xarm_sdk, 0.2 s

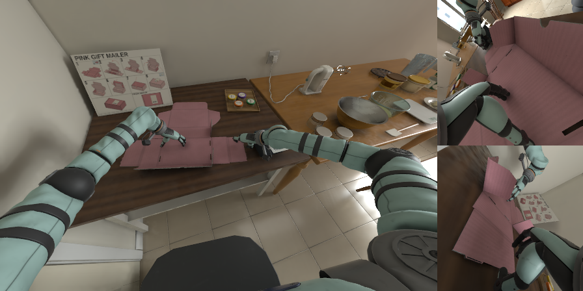R 558 -226 21, 32 1 -95, 53 82 19, 29, tips 13 11 90, 13 68 91, 5 37 63. L 609 101 24, 11 20 -97, -6 98 19, 81, tips 13 11 103, 18 -89 104, 3 -89 106. Base. Head -11 43. Camera 151 -16 579, 60 -14 -79, -19 -98 3
right.set_servo_cartesian([557.7, -226.2, 21.4, 168.5, 14.8, 144.1])
right.set_gripper_position(305)
right.move_thumb(13.2, 11.0, 90.4)
right.move_index(13.2, 68.1, 91.1)
right.move_middle(5.3, 36.9, 62.5)
left.set_servo_cartesian([608.8, 101.4, 23.7, 168.9, 7.0, -178.1])
left.set_gripper_position(850)
left.move_thumb(12.7, 10.7, 103.2)
left.move_index(17.7, -88.9, 103.7)
left.move_middle(3.3, -89.2, 105.6)
base.move(0.0, 0.0, 0.0)
head.move(-11.0, 43.4)

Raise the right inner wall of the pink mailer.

right.set_servo_cartesian([558.5, -226.8, 5.8, 168.6, 14.8, 143.9])
right.set_gripper_position(301)
right.move_thumb(13.6, 11.3, 90.5)
right.move_index(13.2, 68.0, 91.5)
right.move_middle(5.3, 36.9, 61.8)
left.set_servo_cartesian([607.4, 104.3, 8.4, 165.9, 5.9, -178.5])
left.move_thumb(12.7, 10.3, 103.3)
left.move_middle(5.5, -98.9, 105.0)
head.move(-10.8, 43.4)
